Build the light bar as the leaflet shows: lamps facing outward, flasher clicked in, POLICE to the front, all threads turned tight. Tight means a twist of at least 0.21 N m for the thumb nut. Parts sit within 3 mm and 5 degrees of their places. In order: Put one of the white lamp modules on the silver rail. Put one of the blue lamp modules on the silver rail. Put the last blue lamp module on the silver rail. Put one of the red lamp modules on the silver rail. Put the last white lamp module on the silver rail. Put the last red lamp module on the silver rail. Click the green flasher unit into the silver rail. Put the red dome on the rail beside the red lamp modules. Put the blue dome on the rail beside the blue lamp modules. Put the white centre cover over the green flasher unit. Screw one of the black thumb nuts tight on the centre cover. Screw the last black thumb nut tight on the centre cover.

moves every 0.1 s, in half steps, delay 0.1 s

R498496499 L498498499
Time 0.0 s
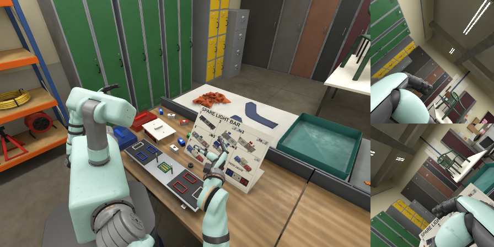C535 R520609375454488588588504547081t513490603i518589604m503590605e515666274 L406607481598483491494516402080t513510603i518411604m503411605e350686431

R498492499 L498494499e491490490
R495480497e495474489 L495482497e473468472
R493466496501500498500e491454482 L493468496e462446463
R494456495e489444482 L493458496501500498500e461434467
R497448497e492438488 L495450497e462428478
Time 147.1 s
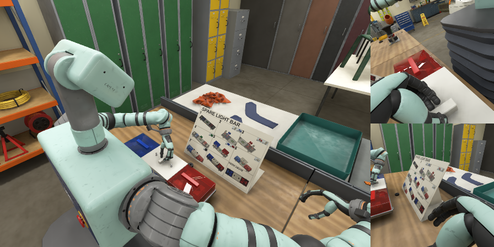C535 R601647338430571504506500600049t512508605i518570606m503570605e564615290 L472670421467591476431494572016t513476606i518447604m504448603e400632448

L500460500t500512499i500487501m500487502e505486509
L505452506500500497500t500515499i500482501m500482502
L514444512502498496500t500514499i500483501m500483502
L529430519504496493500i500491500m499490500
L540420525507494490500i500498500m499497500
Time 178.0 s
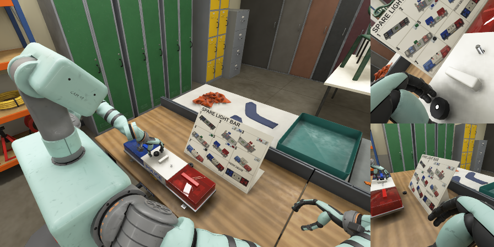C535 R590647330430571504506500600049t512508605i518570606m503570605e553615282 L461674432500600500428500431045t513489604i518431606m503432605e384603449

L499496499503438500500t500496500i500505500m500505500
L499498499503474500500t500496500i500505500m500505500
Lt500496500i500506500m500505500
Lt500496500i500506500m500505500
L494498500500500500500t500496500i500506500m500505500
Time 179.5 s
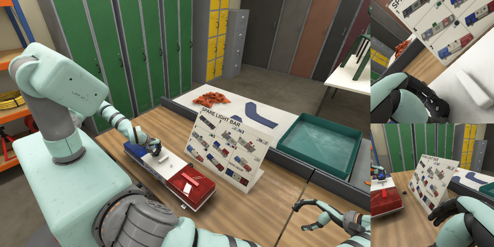C535 R591647330430571504506500600049t512508605i518570606m503570605e553614281 L461674432499600501423500437019t515479604i518445606m504450605e381601449

L497496497499586499500t500470488
L497496497499564499500i499526489
L496496496499552501500
L496496496499548501500t498471488
L496498496497548500500
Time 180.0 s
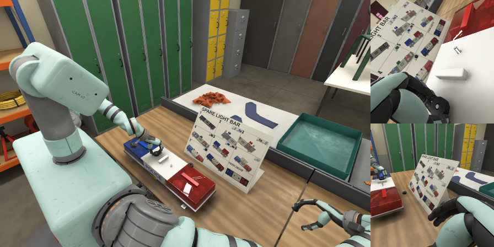C535 R591647330430571504506500600049t512508605i518570606m503570605e553614281 L461674433500600501400500494018t516478604i517444606m504451605e378591449

L493498496499548501500e544444508
L493496496500532500500e539454507
L493496496500512500500t497472488
hold
hold
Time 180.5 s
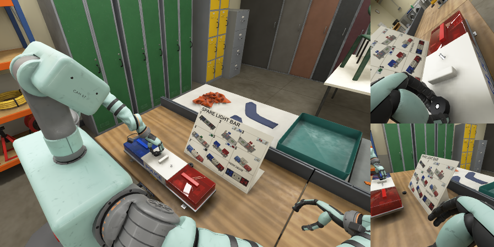C535 R591647330430571504506500600049t512508605i518570606m503570605e553614281 L461674433501600500401501517018t517478604i517444606m504451605e383583450

L492496494t497475490i500525490m500509496
L492496491t497488497i500512497m500504498
Lt500501500i499500500m501500500
Lt500501500i499499500m501499500
L492496491500502503500t500502500i500499500m501499500
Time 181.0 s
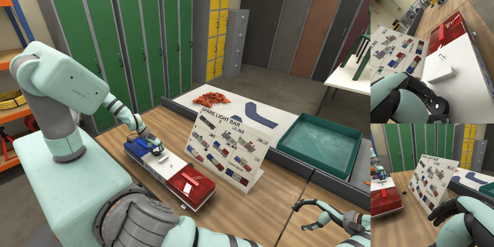C535 R591647330430571504506500600049t512508605i518570606m503570605e553614281 L461674432501600501402501517022t517479604i516440607m503448606e383583450

L493496487498496504500t500503500i500500499m500499499
L495498486497470503500t500504500i500499499m500498499
L495498489499440501500t498508500i500495498m501489498
L495496491500426500500t498512500i501489498m501482498
L497496494501422499500t497508500i501490499m501483498
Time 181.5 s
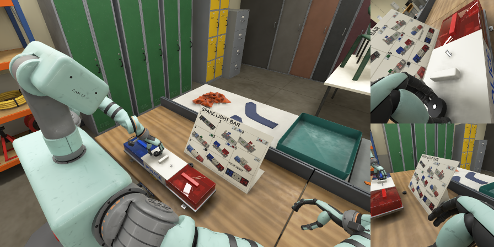C535 R590647330430571504506500600049t512508605i518570606m503570605e553614281 L460674431498600499402498481039t515487604i517434605m503436605e377593449

L500496500501422499500i501496500m501491499e518544502
L501498501500426497500m500500501
L501498501501454499500m500504501
L501496501500484500500
L497498500500496500500i500501500
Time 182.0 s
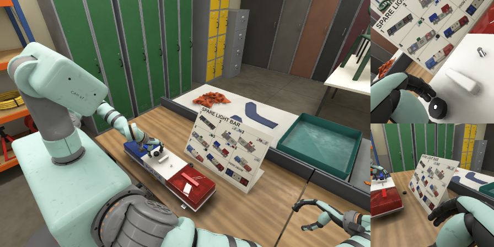C535 R591647330430571504506500600049t512508605i518570606m503570605e553614282 L461674431499600499422499437048t513491604i518430605m504430605e381601449

hold
hold
hold
hold
Lt499495500i500505500m500505500
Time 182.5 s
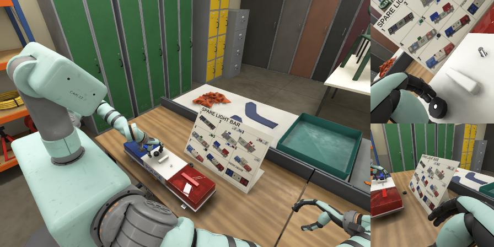C535 R591647330430571504506500600049t512508605i518570606m503570605e553614282 L460674431500600499423499436048t513491604i518431605m504431605e381601449

hold
Lt500495500i500505500
Lt500496500i500504500m500504500
Lt500496500i500504500m500504500
Lt500496500i500504500m500504500
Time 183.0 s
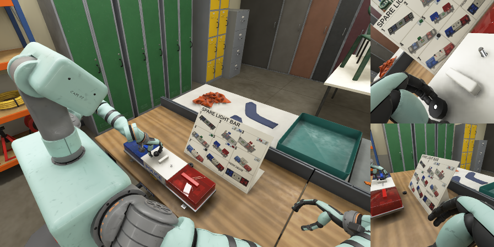C535 R591647330430571504506500600049t512508605i518570606m503570605e553614282 L461674431500600499423499436034t513485604i517437605m504437605e381601449

Lt500496500i500501500m500504500
Li500499500m500504500
Lt500497500m500504500
Lt500497500m500499500
Lt500497500
Lt500496500
hold
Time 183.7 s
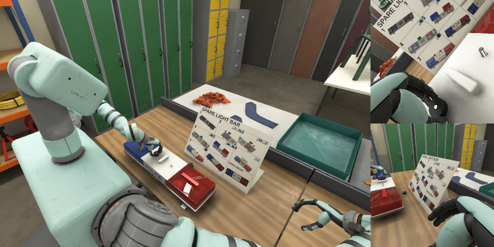C535 R591647330430571504506500600049t512508605i518570606m503570605e553614282 L460674431500600499423499436027t513477604i518437605m504439605e381601449

Lt500497500
Lt500497500
Lt500497499i500503500m500501500
Lt501487496i500509499m500505499
Lt502480493i500514497m500508498
Lt502480493i500514497
Lt502478492i499515496m500507498
Lt502477491i499516496m500508498
Lt502474489i499518495m500508497
Lt502473488
L499498499500524500500t503472487i500519494m501509497
L497498500500564500500i500520494
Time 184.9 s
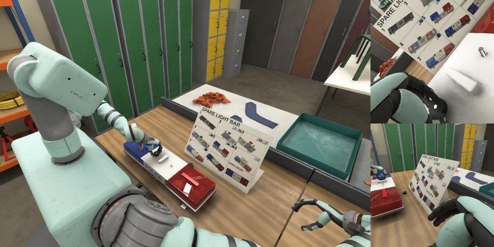C535 R591647330430571504506500600049t512508605i518570606m503570605e553614282 L460674431499600500419499442021t514474604i517439605m503442605e380600449

L499498499499582499500t502471487m501509497
L499498496499574499500i500522493
L499498496500566500500t497472487e515452505
L499498493499562501500t495473487m501509497
L500496494499548499500
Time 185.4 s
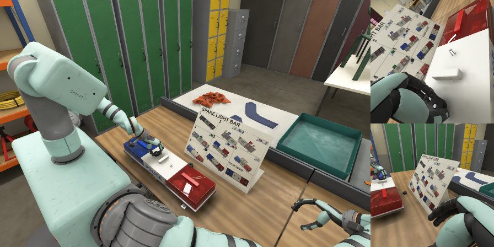C535 R590647330430571504506500600049t512508605i518570606m503570605e553615282 L460674431499600500400499499018t520472604i518439605m502443605e379587449

Lt492474487
hold
hold
Lt489474487
L499498499500500500500
